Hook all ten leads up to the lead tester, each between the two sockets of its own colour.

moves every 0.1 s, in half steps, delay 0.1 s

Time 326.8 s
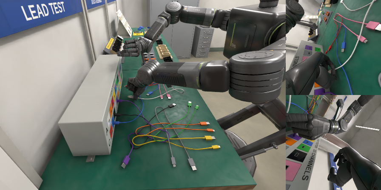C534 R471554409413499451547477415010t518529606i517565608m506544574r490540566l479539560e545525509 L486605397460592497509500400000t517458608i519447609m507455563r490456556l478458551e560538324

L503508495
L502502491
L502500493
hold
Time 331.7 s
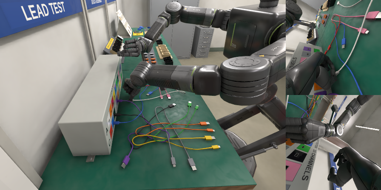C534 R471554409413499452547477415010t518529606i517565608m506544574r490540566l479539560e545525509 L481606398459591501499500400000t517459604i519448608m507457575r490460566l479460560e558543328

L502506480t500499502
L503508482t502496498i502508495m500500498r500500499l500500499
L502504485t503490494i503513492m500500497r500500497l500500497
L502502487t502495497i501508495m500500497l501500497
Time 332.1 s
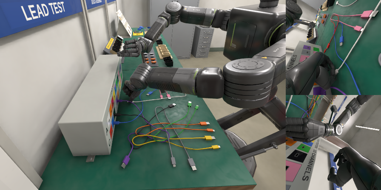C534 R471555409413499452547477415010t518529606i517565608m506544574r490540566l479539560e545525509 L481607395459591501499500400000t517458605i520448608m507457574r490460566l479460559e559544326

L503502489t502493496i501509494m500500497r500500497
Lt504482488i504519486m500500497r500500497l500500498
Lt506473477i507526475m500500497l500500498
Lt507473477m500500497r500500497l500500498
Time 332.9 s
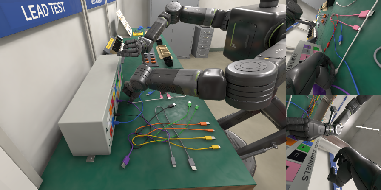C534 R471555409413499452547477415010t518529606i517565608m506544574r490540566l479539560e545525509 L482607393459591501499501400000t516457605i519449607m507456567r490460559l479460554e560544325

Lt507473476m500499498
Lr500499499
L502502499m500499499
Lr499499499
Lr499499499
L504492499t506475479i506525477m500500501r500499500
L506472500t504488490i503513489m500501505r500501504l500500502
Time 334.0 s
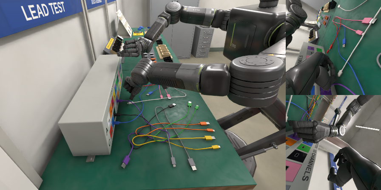C534 R471555409413499451547477415010t518529606i517565608m506544574r490540566l479539560e545525509 L484600394459591501499500400000t517461605i519445606m506456571r490460563l478461555e561540323

L514474506m500500501r500500502
L507488504m500500501r500500502
Lm500500501l501500502
hold
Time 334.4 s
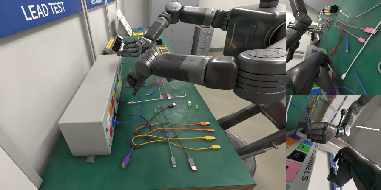C534 R471555409413499452547477415010t518529606i517565608m506544574r490540566l479539560e545525509 L487594395459591501499500400006t517468607i518438608m506456573r490460566l478461557e562536322

L502496499
Ll500500501
hold
L500502500500498500500
L498518494500492500500
L498536488500484500500
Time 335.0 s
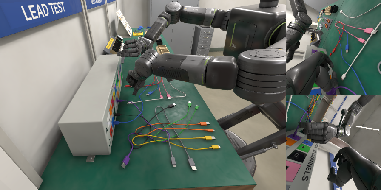C534 R471555409413499451547477415010t518529606i517565608m506544574r490540566l479539560e545525509 L487594395459591501499500400006t517468607i518438608m506457574r490460566l479461559e562536322

L500542485500480500500
L498542486500480500500
L500532492
L501526496500494500500e497504503
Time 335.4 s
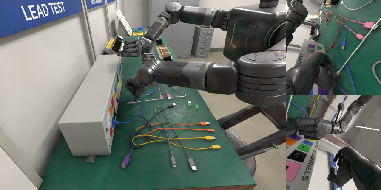C534 R471555409413499452547477415010t518529606i517565608m506544574r490540566l479539560e545525509 L486602392460592496511500401006t517468607i518438608m506457574r490460566l479461559e563538321

L502520499
L501518502
L502510501
hold
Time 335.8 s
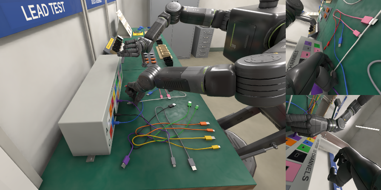C534 R471555409413499452547477415010t518529606i517565608m506544574r490540566l479539560e544525509 L486607391460592495514500401006t517468607i518438608m506457574r490460566l479461559e562539321

hold
hold
Lt500497500i500503500
L501498502t500495500i501505500
L500498500
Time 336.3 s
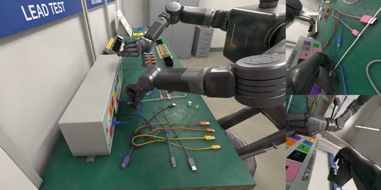C534 R471555409413499452547477415010t518529606i517565608m506544574r490540566l479539560e545525509 L486608391460592495514500401004t517466607i518439608m506457574r490460566l479461559e562539321

Li501505500
Li500505500
Lt500499500i500505500
Lt500498500i500505500
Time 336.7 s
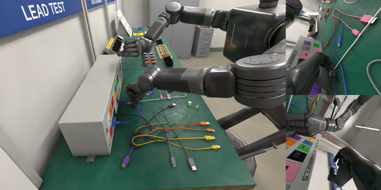C534 R471555409413499452547477415010t518529606i517565608m506544574r490540566l479539560e545525509 L486608391460592495514501401000t517463607i519446608m506457574r490460566l479461559e562539321

L501498502t500496499i501505499
Lt500496500i501505499
Lt500495499
L500498500t500497498i500503498
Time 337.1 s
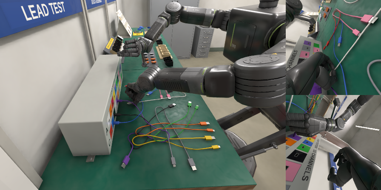C534 R471555409413499452547477415010t518529606i517565608m506544574r490540566l479539560e545525509 L485607391460592495514501401000t518462608i519448609m506457574r490460566l479461559e562539322

Lt501494496i501506496m500500498r500500498l500500498
L498500501t501491494i502509494m500500497r500500497l501500497
Lm500500497r500500497
L500498500m500500497r500500497l501499497
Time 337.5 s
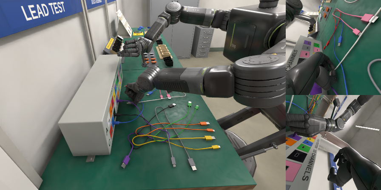C534 R471555409413499452547477415010t518529606i517565608m506544574r490540566l479539560e544525509 L485608391460592495514500401000t518461607i519449608m506456572r490460564l479461557e562539322

L500498500m500500497r500500497
Lm500500497r500500497l500500498
L501498502m500500497r500500497l500500498
Lm500500497l500500498
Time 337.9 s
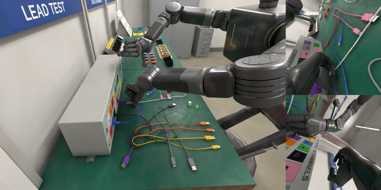C534 R471555409413499451547477415010t518529606i517565608m506544574r490540566l479539560e544525509 L485608391460592495514500401000t518461607i519449608m507456568r490460561l479460554e562539322

L502490501m500500497r500499497l500499498
L502482501m500500497l500499498
L501472502t501492495i502507495m500500497
L502466501t500494497i501505497m500499498r500499499l500499499
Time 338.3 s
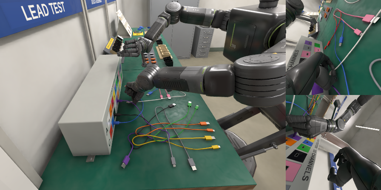C534 R471555409413499452547477415010t518529606i517565608m506544574r490540566l479539560e544525509 L485606391460592495514500401000t518461607i519449608m507456564r490459557l478459552e562539322

L502462501t500495497r500498499
L502464499m500499501r500498500l500500501
L500474500m500500502
L502488501
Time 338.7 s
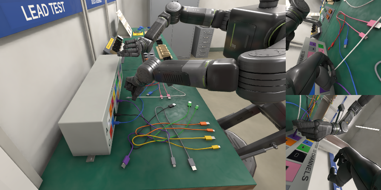C534 R471555409413499452547477415010t518529606i517565608m506544574r490540566l479539560e545525509 L485600391460592495514501401000t518462607i519449608m507455563r490458557l478459551e562536321

hold
Lr500500501
hold
hold
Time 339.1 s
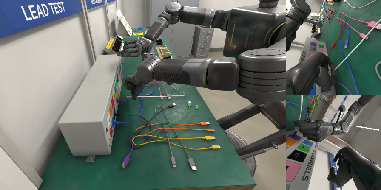C534 R471555409413499452547477415010t518529606i517565608m506544574r490540566l479539560e545525509 L485599391460592495514500401000t518462607i519449608m507456565r490457558l478459552e562535321

hold
hold
R503498474 L514482485500506500500
R503500447 L526470467500512500500t501491495i502508495m500500501r500501500l501500501
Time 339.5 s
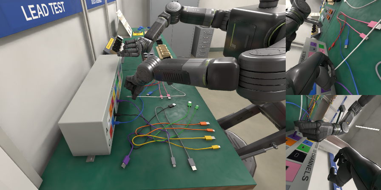C534 R471555409413499452547477415010t518529606i517565608m506544574r490540566l479539560e545525509 L485599391460592495514500401000t518462607i519449608m507456565r490457558l478459552e562535321

R506502423e482516441 L529470437501516502500t502486492i503512492
R505502419e485512436 L526484415500516500500t503482488i504516488m500500499r499500499l501500500
R506502429 L521496404500514500500l500500499
R504500451 L514504414501512502500r500499498l500499498
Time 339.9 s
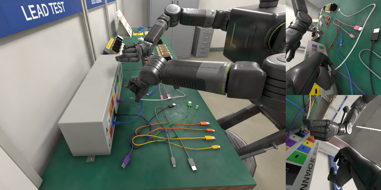C534 R471555394413499451548477415010t518529606i517565608m506544574r490540566l479539560e542528500 L490594378459591499503500400000t518461607i519449608m507456565r490458558l479459553e570535313

R501500477 L495516456500504506500t502484489i503515489m500499499
L476526497498496509500r500499499
L470528524499494511500m500500499
L475522527498494509500
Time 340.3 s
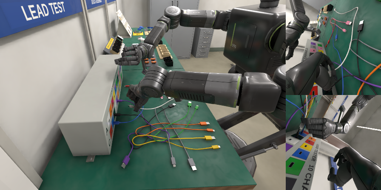C534 R471556389413499452547477415010t518529606i517565608m506544574r490540566l479539560e541530494 L488598370455590500502501400000t518461607i520449608m507455563r490457556l478458551e574539309

L489510518
R504496501 L498502507
L502498501501498502500
hold
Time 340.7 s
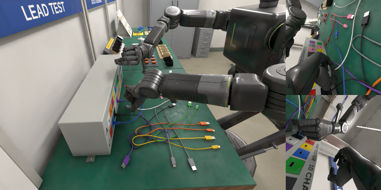C534 R471556389413499452547477415010t518529606i517565608m506544574r490540566l479539560e541530494 L485601373453588499504500400000t518461607i520449608m507455563r490457556l478458551e571540312

hold
L501496504
hold
hold
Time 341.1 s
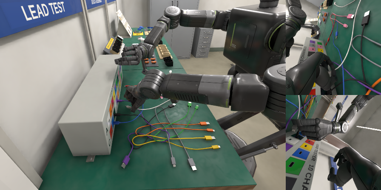C534 R471556389413499451547477415010t518529606i517565608m506544574r490540566l479539560e541530494 L485601373452588499504501400000t518461607i520449608m507455563r490457556l478458551e572540311

hold
R503496503 L501496502
hold
hold
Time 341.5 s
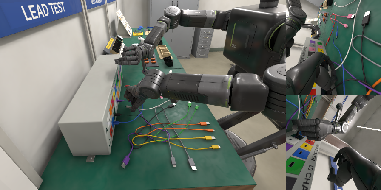C534 R471556389413499452547477415010t518529606i517565608m506544574r490540566l479539560e541529494 L485601373452588499504501400000t518461607i520449608m507455563r490457556l478458551e572540311

hold
L493498498492498502500
L486498496487496504500
L479496494483496505500
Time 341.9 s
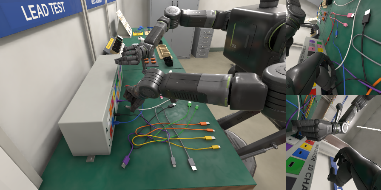C534 R471556389413499452547477415010t518529606i517565608m506544574r490540566l479539560e541529495 L484600372452587496505498400000t518461607i520449608m507455563r490457556l478458551e571540312

L479496492483496505500
L479498492481496506500
L481498491481494506500
L484498494485494505500
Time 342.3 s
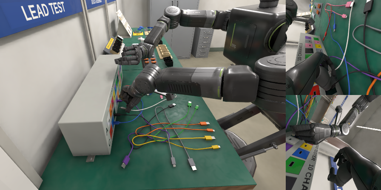C534 R471556389413499452547477415010t518529606i517565608m506544574r490540566l479539560e541529495 L479600370449584484508486401000t518461607i520449608m507455563r490457556l478458551e568537315

L486496496489496503500
L491496498
L494496502
L496498501
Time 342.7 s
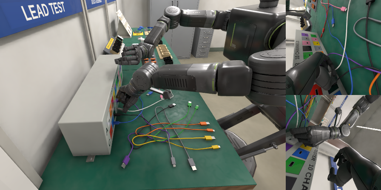C534 R471556389413499452547477415010t518529606i517565608m506544574r490540566l479539560e541529495 L476600369448582477511480403000t518461607i520449608m507455563r490457556l478458551e566535317

L496498501
hold
hold
Lt503481487i504517487
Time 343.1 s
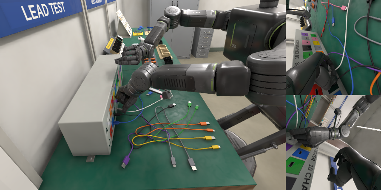C534 R472556389413499451547477415010t518529606i517565608m506544574r490540566l479539560e541529495 L476600369448582477511480403000t518461607i520449608m507455563r490457556l478458551e565535318

Lt503478484i504520484
Lt504475481i505522481
Lt504473478i506523478
Lt505471475i507525475
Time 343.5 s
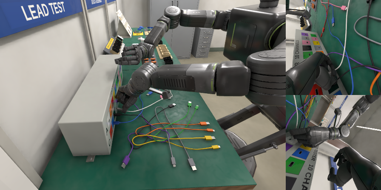C534 R471556389413499452547477415010t518529606i517565608m506544574r490540566l479539560e541529495 L476600369448582477511480403000t518461607i519450608m507455563r490457556l478458551e565535318

Lt505470474i507526474
hold
hold
L501496502t506471473
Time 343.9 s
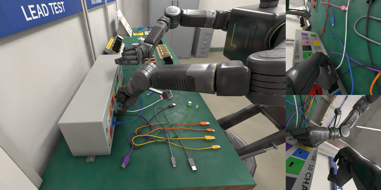C534 R472556389413499452547477415010t518529606i517565608m506544574r490540566l479539560e541529495 L476601369448582477511480403000t518459607i519449608m507455563r490457556l478458551e565535318

L501496504i508527473
L502496506
L502496506
L502496508
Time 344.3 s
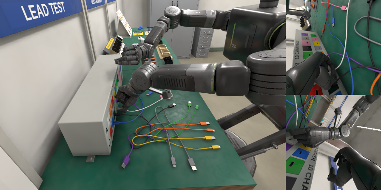C534 R471556389413499452547477415010t518529606i517565608m506544574r490540566l479539560e541529495 L476600369448582477511480403000t518459607i519449608m507455563r490457556l478458551e565535318

L500496508t505473477i507525477m500499499r500500499l500500499
L500498508t504477481i506522481m500499498r500499498l499499498
L502498508t503480485i505519485m500499497
L502498508t503481487i504518487m500500499
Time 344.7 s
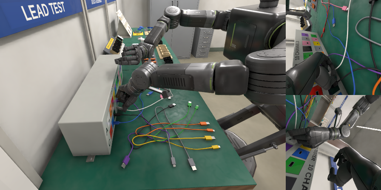C534 R471556389413499451547477415010t518529606i517565608m506544574r490540566l479539560e541529495 L476600370448582477511480403000t518459607i519449608m507454561r490456555l477457550e565535318

Lt503478484i505521483m500500501l501501501
L501498504t503481487i504518486m500500501
L501496504t502483489i503516488r500500501
Lm500500501
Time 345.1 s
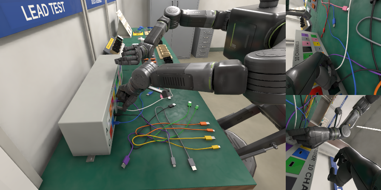C534 R471556389413499452547477415010t518529606i517565608m506544574r490540566l479539560e541529495 L476600371448582477511480403000t518460607i519449608m507454561r490456555l478458550e564535319

hold
Li503516488m500501501
hold
hold
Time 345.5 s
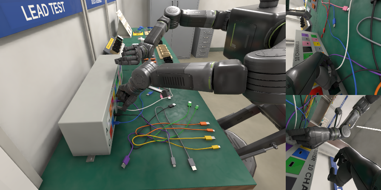C534 R471556389413499452547477415010t518529606i517565608m506544574r490540566l479539560e541529495 L476600371448582477511480403000t518460607i519449609m507455562r490456555l478458550e564535319

hold
hold
Le502526499
Le505546496
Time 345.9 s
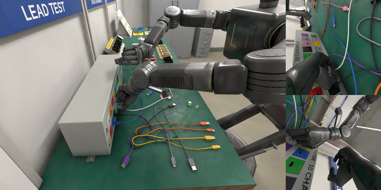C534 R471556389413499452547477415010t518529606i517565608m506544574r490540566l479539560e541529495 L476600371448582477511480403000t518460607i519449609m507455563r490456555l478458550e564535319

Le508556498
Le507556502
Le506554505
Le505556509
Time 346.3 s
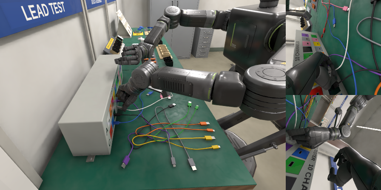C534 R471555389413499452547477415010t518529606i517565608m506544574r490540566l479539560e541529495 L476600371448582477511480403000t518460607i519449609m507455563r490456555l478458550e566544318

Le503556511
Le505554515
Le503554518
L501496504e504554522
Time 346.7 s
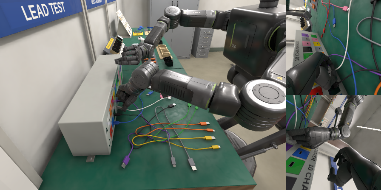C534 R471556389413499452547477415010t518529606i517565608m506544574r490540566l479539560e541529495 L476600371448582477511480403000t518460607i519449609m507455563r490456555l478458550e567555320

Lt503482487i504517486e504556526
Lt502483489i503516488e503554530
L501496502498500501500e502554535
Lt503482487i504517486e501552539
